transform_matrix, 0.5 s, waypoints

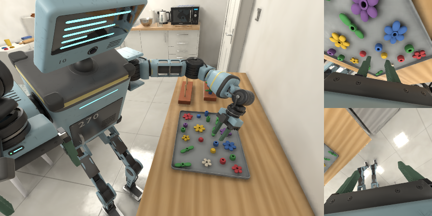R 420 -269 1145, 0 0 -100, 0 -100 0, 110. L 544 336 859, -21 -37 -90, 86 -51 1, 40. Base. Camera 712 -247 1429, -54 61 -58, 77 64 -5
right matrix: 1.000 0.000 0.000 0.420 0.000 -1.000 0.000 -0.269 0.000 0.000 -1.000 1.145; gripper: 0.110
left matrix: 0.462 0.861 -0.212 0.544 0.778 -0.509 -0.369 0.336 -0.425 0.006 -0.905 0.859; gripper: 0.040
base: 0.000 0.000 0.000

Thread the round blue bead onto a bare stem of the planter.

left matrix: 0.463 0.861 -0.212 0.542 0.778 -0.509 -0.369 0.338 -0.425 0.006 -0.905 0.803
